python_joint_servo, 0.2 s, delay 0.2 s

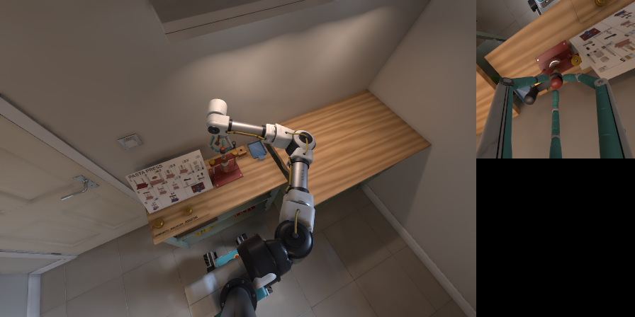R joints 80 45 -73 106 85 -102 31, 578 -205 326, 0 0 -100, 87 49 0, 35, tips 0 -24 199, 21 12 199, -20 12 199. Torso joints 464. Camera 39 -37 1212, 44 -21 -87, -44 -90 0
arm.servo_j([1.400, 0.779, -1.276, 1.847, 1.491, -1.775, 0.532])
arm.gripper.move(0.035)
arm.move_thumb(0.000, -0.024, 0.199)
arm.move_index(0.021, 0.012, 0.199)
arm.move_middle(-0.020, 0.012, 0.199)
torso.move(0.464)

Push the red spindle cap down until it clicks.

arm.servo_j([1.437, 0.777, -1.270, 1.841, 1.524, -1.799, 0.536])
arm.gripper.move(0.028)
arm.move_thumb(0.000, -0.021, 0.199)
arm.move_index(0.017, 0.010, 0.199)
arm.move_middle(-0.018, 0.010, 0.199)
